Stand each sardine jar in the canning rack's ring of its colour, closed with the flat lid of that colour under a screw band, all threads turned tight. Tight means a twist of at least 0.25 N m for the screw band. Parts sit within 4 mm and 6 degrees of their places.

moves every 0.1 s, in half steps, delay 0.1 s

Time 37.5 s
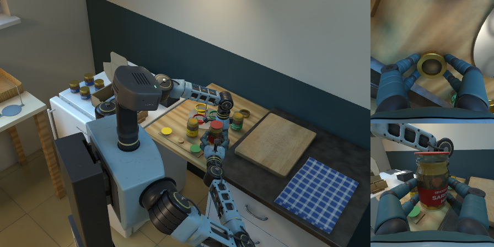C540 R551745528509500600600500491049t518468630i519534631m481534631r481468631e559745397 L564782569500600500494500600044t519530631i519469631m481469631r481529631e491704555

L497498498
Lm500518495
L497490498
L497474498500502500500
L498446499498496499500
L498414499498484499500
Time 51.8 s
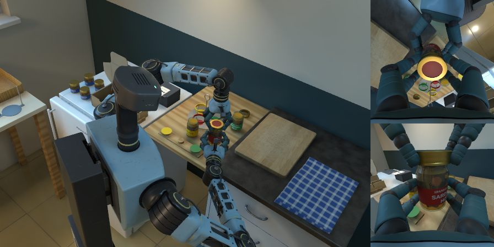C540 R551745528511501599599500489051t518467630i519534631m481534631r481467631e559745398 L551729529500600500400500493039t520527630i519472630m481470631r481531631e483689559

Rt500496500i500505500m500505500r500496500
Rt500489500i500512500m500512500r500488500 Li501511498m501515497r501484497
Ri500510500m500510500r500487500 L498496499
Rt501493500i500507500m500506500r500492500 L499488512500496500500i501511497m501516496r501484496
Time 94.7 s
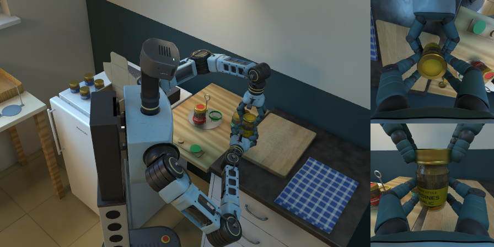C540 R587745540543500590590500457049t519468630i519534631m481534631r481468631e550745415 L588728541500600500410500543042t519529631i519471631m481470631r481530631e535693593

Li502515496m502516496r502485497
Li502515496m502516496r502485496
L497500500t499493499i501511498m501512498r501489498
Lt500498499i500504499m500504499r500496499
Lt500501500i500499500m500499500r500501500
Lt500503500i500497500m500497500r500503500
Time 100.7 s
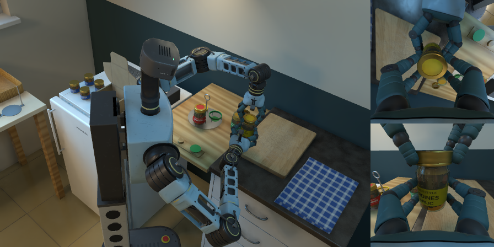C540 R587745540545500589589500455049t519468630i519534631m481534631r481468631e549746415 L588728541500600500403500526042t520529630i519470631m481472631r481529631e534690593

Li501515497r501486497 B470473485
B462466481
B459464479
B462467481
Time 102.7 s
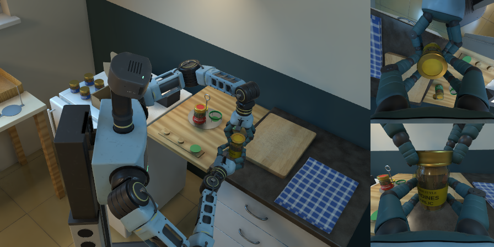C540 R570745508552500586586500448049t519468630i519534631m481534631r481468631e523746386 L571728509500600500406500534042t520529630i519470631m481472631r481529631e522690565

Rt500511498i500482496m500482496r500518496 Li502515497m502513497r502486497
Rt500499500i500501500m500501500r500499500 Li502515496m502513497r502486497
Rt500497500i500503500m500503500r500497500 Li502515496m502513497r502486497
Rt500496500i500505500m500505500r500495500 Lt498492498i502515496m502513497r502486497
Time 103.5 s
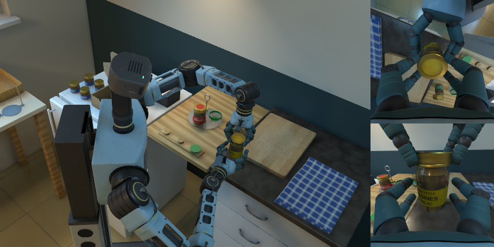C540 R570745508552500585585500448075t519455631i519546631m481546631r481455631e523746386 L571728509500600500406500534043t519529630i519471631m481471631r481529631e522690565

L529494554500476500500i502514497m502513497r502487497
R497500500t500501500 L539488572500468500500i502514497m502513497r502487497
L534480568501460498500i502514497m502513497r502487497
L523470560501456498500i502514497m502513497r502487497
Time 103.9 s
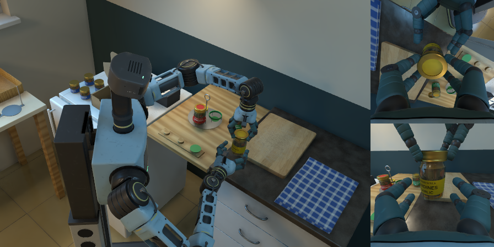C540 R570745508552500586586500448075t519454631i519546631m481546631r481454631e523746386 L576728517499600500402499522043t519529630i519471631m481471631r481529631e521691566

L500464560501450498500i502514497m502513497r502487497
L481458571501440498500i502514497m502513497r502487497
L464456598501422498500i502514497m502513497r502487497e446478555
L454454621500406500500i502514497m502513497r502487497e432474564
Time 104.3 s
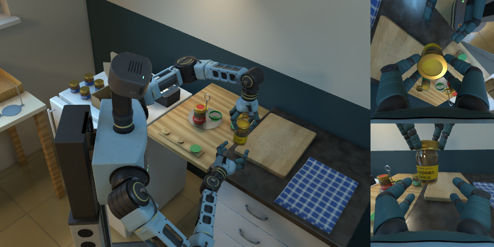C540 R570745507552500586586500448075t519455631i519546631m481546631r481454631e523746386 L577723527500600500400500494043t519529630i519471631m481471631r481529631e518689570

L446456637500392500500i502514497m502513497r502487497e421480568
L444458643500384500500i502514497m502513497r502487497e419490564
L443460645502378501500i502514497m502513497r502487497e422498557
L443460645502376501500i502514497m502513497r502487497e425502549
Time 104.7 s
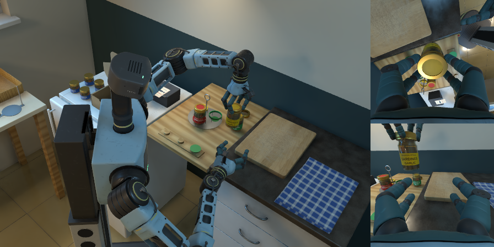C540 R570745508552500586586500448075t519455631i519546631m481546631r481454631e523746386 L570717548501600500419500441043t519529630i519471631m481471631r481529631e506686580

L443458645502372501500i502514497m502513497r502487497e431504541
L443458645502370501500i502514497m502513497r502487497e433504535
L442460644502370501500i502514497m502513497r502487497e437494527
L443460642502368501500i502514497m502513497r502487497e437482520
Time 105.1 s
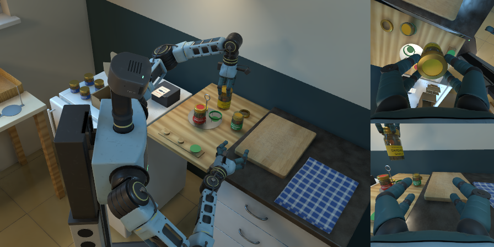C540 R570745508552500586586500448075t519455631i519546631m481546631r481454631e523746386 L561711571500600500474500403043t519529630i519471631m481471631r481529631e495687588

L444460641502368501500i502514497m502513497r502487497e442474514
L446460637502368501500i502514497m502513497r502487497e450468507
L446464635502370501500i502514497m502513497r502487497e460470503
L448472631502374501500i502514497m502513497r502487497e466476499
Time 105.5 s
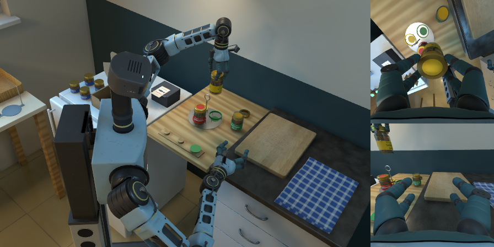C540 R570745508552500586586500448075t519455631i519546631m481546631r481454631e523746386 L553705593500600499543499410043t519529630i519471631m481471631r481529631e485684591

L451490621503382500500i502514497m502513497r502487497e476488502
L456510607503394500500i502514497m502513497r502487497e481502506
L464542588503408500500i502514497m502513497r502487497
L471570571503418502500i502514497m502513497r502487497
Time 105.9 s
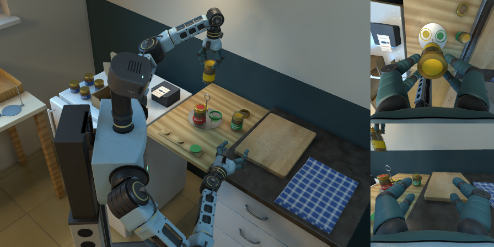C540 R570745508552500586586500448075t519455631i519546631m481546631r481454631e523746386 L546705612500600499587499451043t519529630i519471631m481471631r481529631e480682592

L479606547502424501500i502514497m502513497r502487497
L487630528502426501500i502514497m502513497r502487497
L490644513503428500500i502514497m502513497r502487497
L495642504503432500500i502514497m502513497r502487497
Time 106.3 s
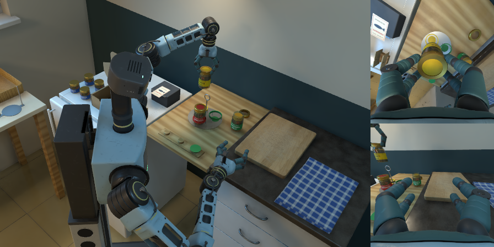C540 R570745508552500586586500448075t519455631i519546631m481546631r481454631e523746386 L544721620500600499600500491043t519529630i519471631m481471631r481529631e476689594

L496622499501444498500i502514497m502513497r502486497
L495598496500458500500i502514497m502513497r502486497
L496570495i502514497m502513497r502487497
L495548496500488500500i502514497m502513497r502487497
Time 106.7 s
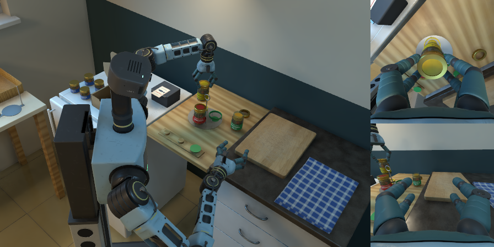C540 R570745508552500586586500448075t519455631i519546631m481546631r481454631e523746386 L543741620500600500598500521043t519529630i519471631m481471631r481529631e472696596

L498526496i502514497m502513497r502487497
Li502514497m502513497r502486497
Li502514497m502513497r502486497
Li502514497m502513497r502487497
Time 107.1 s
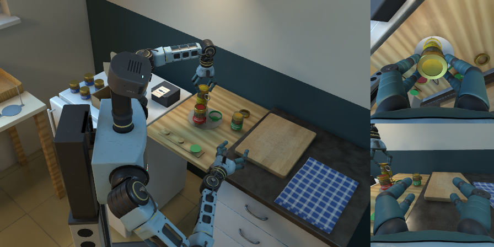C540 R570745508552500586586500448075t519455631i519546631m481546631r481454631e523746386 L543746620499600500597501524043t519529630i519471631m481471631r481529631e471698596

Lt499492499i502514497m502513497r502487497
Li502514497m502513497r502487497
Li502514497m502513497r502486497
Li502514497m502513497r502486497
L498494496i502514497m502513497r502486497
Li502514497m502513497r502486497
Li503514497m503513497r503486497
L498494496i503514497m503513497r503486497
Li503514497m503513497r503486497
Li503514497m503513497r503486497
Li503514497m503513497r503486497
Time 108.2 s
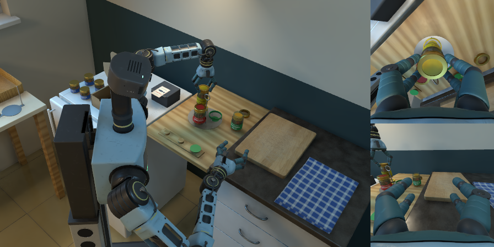C540 R570745508552500586586500448075t519455631i519546631m481546631r481454631e523746386 L543746620500600500597501524043t519530631i519471631m481472631r481529631e471698596

Li503514497m503513497r503486497
L497506498i503514497m503513497r503486497
L497524500501500498500i503514497m503513497r503486497
L496542502i503514497m503513497r503486497
L494556501i503514497m503513497r503486497
L496558499i503514497m503513497r503486497
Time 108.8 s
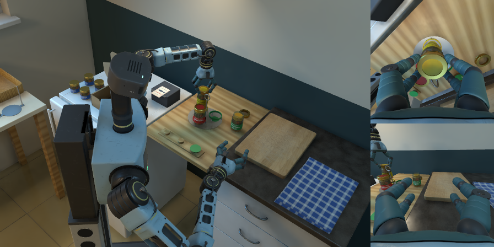C540 R570745508552500586586500448075t519455631i519546631m481546631r481454631e523746386 L544749620500600500597500524043t519530631i519471631m481472631r481529631e471699596

L497554498i503514497m503513497r503486497
L498540496i503514497m503513497r503486497
L498524496i503514497m503513497r503486497
Li503514497m503513497r503486497
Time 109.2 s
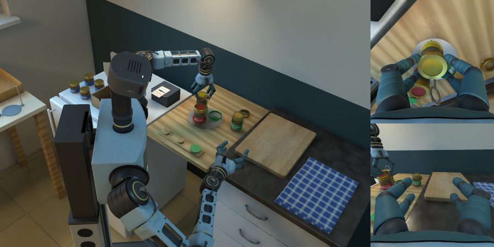C540 R570745508552500586586500448075t519455631i519546631m481546631r481454631e523746386 L543758621500600500597500524043t519530631i519471631m481472631r481529631e470700596

Li503514497m503513497r503486497
Li503514497m503513497r503486497
Li503514497m503513497r503486497
Li503514497m503513497r503486497
L497498498t499496500i501507499m501507499r501493499
Lt500501500i500501500m500501500r500501500
Lt500502500i500498500m500498500r500502500
Lt500504500i500496500m500496500r500504500
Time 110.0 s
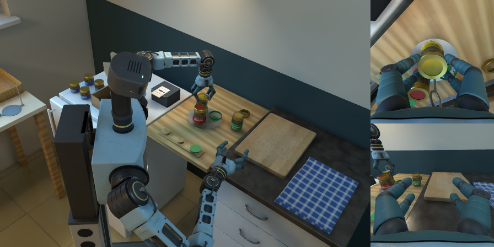C540 R570745508552500586586500448075t519455631i519546631m481546631r481454631e523746386 L543759621500600500597500524044t519530631i519470631m481471631r481530631e470700596

L498488499t500507500i500492500m500491500r500507500
L498470499500498500500t499508500i500492500m500491500r500508500
L500442497500494500500t499504500i500495500m500494500r500505500
L498414496500490500500m500498500
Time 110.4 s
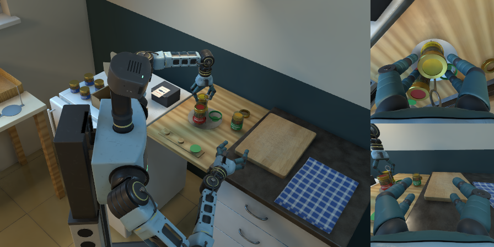C540 R570745508552500586586500448075t519455631i519546631m481546631r481454631e523746386 L543758621500600500597500524057t519537631i519464631m481464631r481536631e470700596

L506400492500488500500
L516404485500490500500
L541422466
L573444443
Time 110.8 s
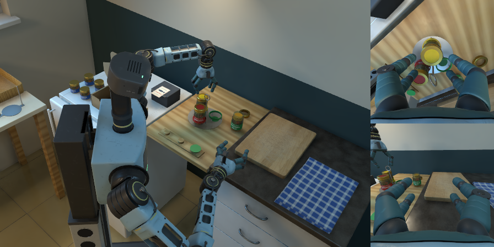C540 R570745508552500586586500448075t519455631i519546631m481546631r481454631e523746386 L544745620501600500596499529060t518538631i519462631m481462631r481538631e471698596

L603464420500502500500
L627480405500502500500
L638494396500500500500
L642508392500496500500
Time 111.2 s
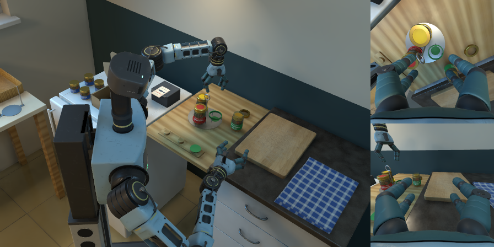C540 R570745508552500586586500448075t519455631i519546631m481546631r481454631e523746386 L558738610500600500596500529060t518538631i519462631m481462631r481538631e483691593

L633526397500492500500
L616546410500488497500
L587562431500488497500
L554572455500488497500
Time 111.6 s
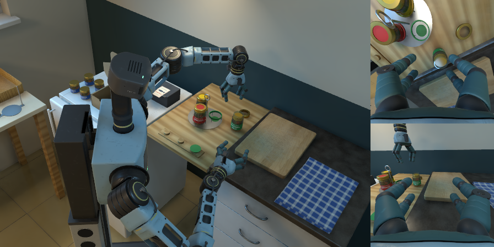C540 R570745508552500585585500448075t519455631i519546631m481546631r481454631e523746386 L579741595499600500595501532060t518538631i519462631m481462631r481538631e503688583

L528570476
L510558490
L502540494
L498522496
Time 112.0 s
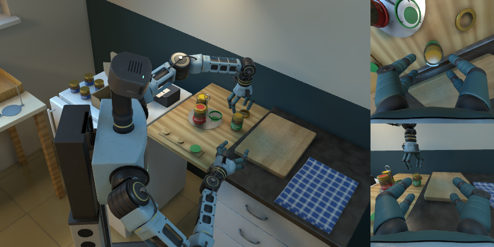C540 R570745508552500586586500448075t519455631i519546631m481546631r481454631e523746386 L586751590499600500593501537060t518538631i519462631m481462631r481538631e510692579

hold
hold
hold
hold
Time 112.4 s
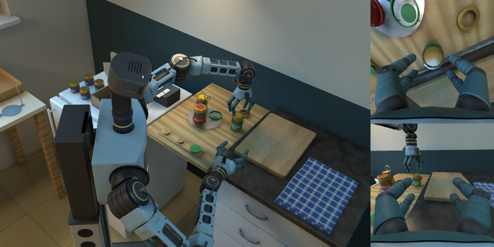C540 R570745508552500586586500448075t519455631i519546631m481546631r481454631e523746386 L586755589500600500593500537060t518538631i519462631m481462631r481538631e510693579

L498516499
L500534500
L500548500501500498500
L500548500
L500534500
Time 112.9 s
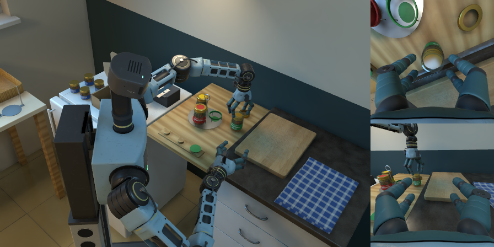C540 R570745508552500586586500448075t519455631i519546631m481546631r481454631e523746386 L586759589500600500593500537060t518538631i519462631m481462631r481538631e511695579

hold
hold
L497500498
hold
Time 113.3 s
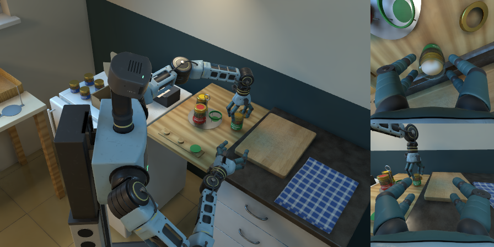C540 R570745508552500586586500448075t519455631i519546631m481546631r481454631e523746386 L587763590500600500593500537060t518538631i519462631m481462631r481538631e511697579

hold
Lt500494500i500506500m500506500r500494500
Lt500488500i500512500m500512500r500488500
Lt500488500i500512500m500512500r500488500
Lt500489500i500511500m500511500r500489500
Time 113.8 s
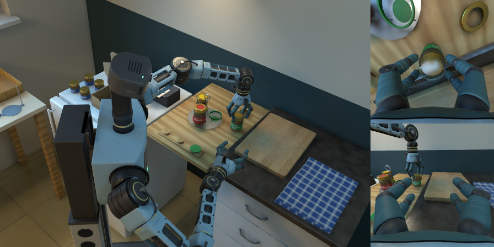C540 R570745508552500586586500448075t519455631i519546631m481546631r481454631e523746386 L587763590500600500593500537046t518531631i519469631m481469631r481531631e511697579

Lt500490497i500516496m500516496r500484496
Lt500476491i500535484m500535484r500465484
Lt500466482i500548468m500548468r500452468
Lt500472487i500541476m500542475r500459476
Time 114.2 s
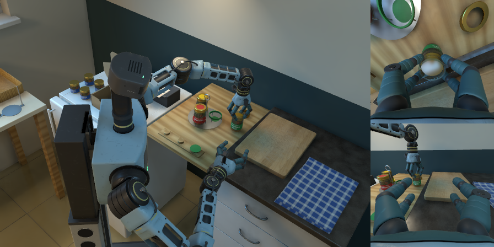C540 R570745508552500586586500448075t519455631i519546631m481546631r481454631e523746386 L587764590500600500593500537029t519523630i519477630m481477630r481522630e511697579

Lt499479491i500533483m500534483r500467484
Lt499482494i500530486m500531486r500471487
Lm500530486
Lt499482494i500529487r500472488
L497492498t499483494m500529487
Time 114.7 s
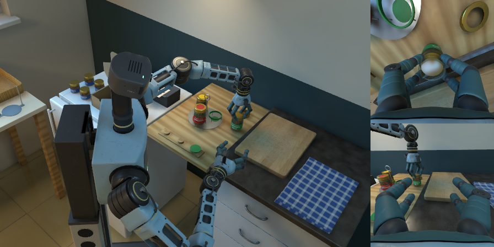C540 R570745508552500586586500448075t519455631i519546631m481546631r481454631e523746386 L587763590500600500593500537028t519522630i519478630m481477630r481522630e511697579

L498478496i500528488r500473488
L497460490500504500500
L494436471500512500500m500528488
L491420443500522500500t499482493i500529487m500530486r500471487
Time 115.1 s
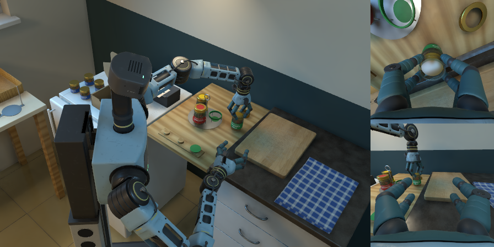C540 R570745508552500586586500448075t519455631i519546631m481546631r481454631e523746386 L587761590500600500593500537029t519522630i519478630m481477630r481522630e511696579

L487412410500534500500t499479492i500533484m500534483r500467484
L482412384500542500500t499476490i500536481m500537480r500464481
L481420366500546500500t499475489i500538479m500538478r500462479
L480426357499548502500m501538479r501463480
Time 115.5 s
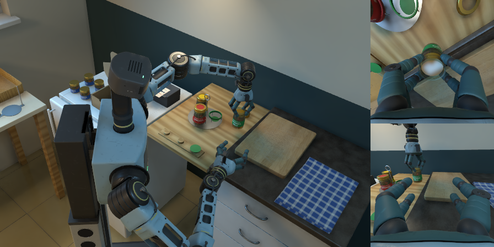C540 R570745508552500586586500448075t519455631i519546631m481546631r481454631e523746386 L585750579501600500597499523028t519522630i519478630m481477630r481522630e508690580

L481430353499548502500t499477490i501537480
L481432353499546502500m501537480r501464481e520462470
L482432351499544502500i501536481m501537480r501464481
L479434352499542502500
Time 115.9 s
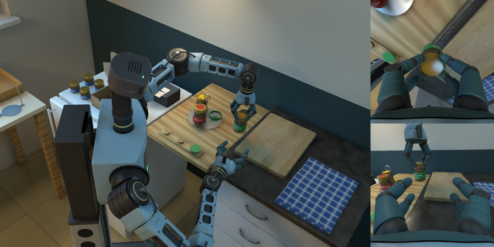C540 R570745508552500586586500448075t519455631i519546631m481546631r481454631e523746386 L583739557501600500600499498028t519522629i519478630m481478630r481522630e509685578

L476438349499542502500
L473446347500542500500
L464464348500544500500i501536481m501536481r501465481
L458480353500544500500
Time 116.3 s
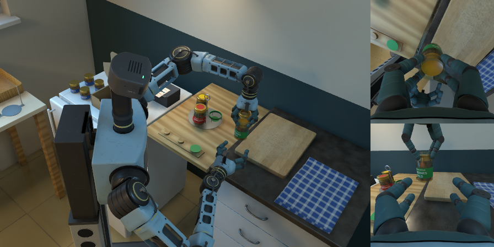C540 R570745508552500586586500448075t519455631i519546631m481546631r481454631e523746386 L580729535500600500597500476028t519522629i519478630m481478630r481522630e513680572

L456500376499540502500
L459512401497534500500
L466518432497526500500e512496481
L474516455497518500500
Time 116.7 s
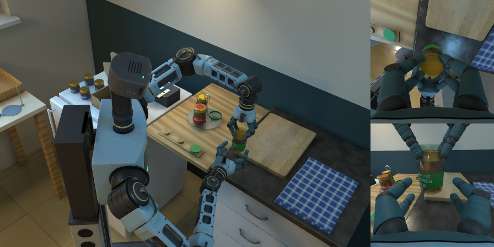C540 R570745507552500586586500448075t519455631i519546631m481546631r481454631e523746386 L574728515500600501590500455028t519522629i519478630m481477630r481522630e517678566

L482510474499512502500t499478491i501536481m501536480r501465481
Li501536481m501536480r501465481
Li501536481m501536480r501465481
Li501536481m501536480r501464481
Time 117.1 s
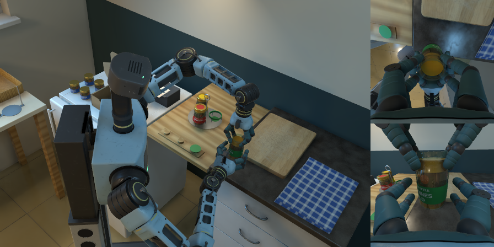C540 R570745508552500586586500448075t519455631i519546631m481546631r481454631e523746386 L571730509500600500585500448028t519522629i519478630m481478630r481522630e518677564

Li501536481m501536480r501464481
Li501536481m501536480r501464481
Li501536481m501536480r501464481
Li501536481m501536480r501464481
L497498500i502536481m501536480r502465481
Li502536481m502536480r502465481
L497500500i502536481m502536480r502465481
Li502536481m502536480r502464481
L497498500i502536481m502537480r502464481
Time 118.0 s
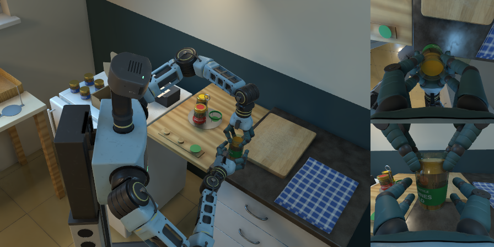C540 R570745508552500586586500448075t519455631i519546631m481546631r481454631e523746386 L571731509500600500585500448028t519522629i519478630m481478630r481522630e518677564

Li502536481m502537480r502464481
Li502536481m502536480r502464481
Li502536481m502536480r502464481
Rt500512500i500488500m500488500r500511500 Li502536481m502536480r502465481
Rr500512500 Li502536481m502536480r502465481
Rt500512500i500488500m500488500r500511500 Li502536481m502536480r502464481
Rt500511500i500488500m500488500r500512500 Li502536481m502536480r502464481
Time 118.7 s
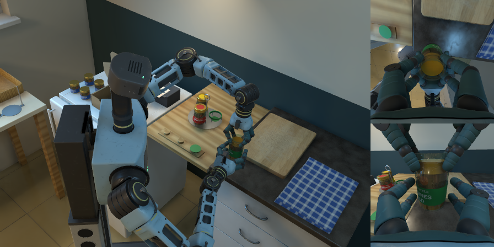C540 R570745508552500586586500448059t519463631i519539631m481539631r481461631e523746386 L571731509500600500585500448028t519522629i519478630m481478630r481522630e518677564

Rt500507499i500489499m500489499r500511499 Li502536481m502536480r502464481
Rt500524493i500465488m500465488r500535488 Li502536481m502536480r502464481
Rt500538484i500446471m500446471r500553471 Li502536481m502536480r502464481
Rt500542480i500442463m500442463r500557463 Lt498478491i502536481m502536480r502464481
Rr500556464 Li502536481m502536480r502464481
Li502536481m502536480r502464481
Li502536481m502537480r502464481
Lt499477491i502536480m502537480r502464480
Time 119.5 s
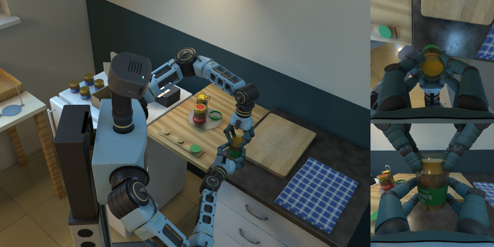C540 R570745508552500586586500448049t519468630i519534631m481533631r481468631e523746386 L571731509500600500585500448028t519522630i519478630m481478630r481522630e518677564

Li502536480m502537480r502464480
Li502536480m502537480r502464480
Li502536481m502537480r502464481
L497498500t499485495i502533484m502532487r502467484
Lt499495501i502516497m502517497r502484497
Lt499515505i501487505m501488505r501513505
Lt499536503i500465504m500468503r500534503
Lt500535500i500459500m500462500r500540499
L497500498t500526497i500467497m500469497
Lt500514497i500481496m500480496r500518496
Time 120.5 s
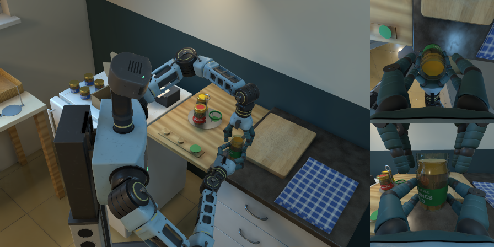C540 R570745508552500586586500448049t519468630i519534631m481534631r481468631e523746386 L571731509500600500585500448084t518552634i519453635m481454635r481548635e518677564

Lt500507498
hold
L497490500t500489499i500511499m500511499r500489499
L496474502501498498500m500511500r500488500
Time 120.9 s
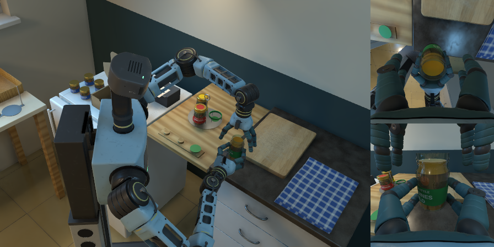C540 R570745508552500586586500448049t519468630i519534631m481534631r481468631e523746386 L571731509500600500585500448112t518566631i519434632m481435631r481565631e518677564

L487460510t500489500m500511500r500488500
L472454524t500488500i500510500m500511500r500489500
L447460547t500488497i500511499m500511499r500489498
L419474574t500489493i500512496m500511495r500489494
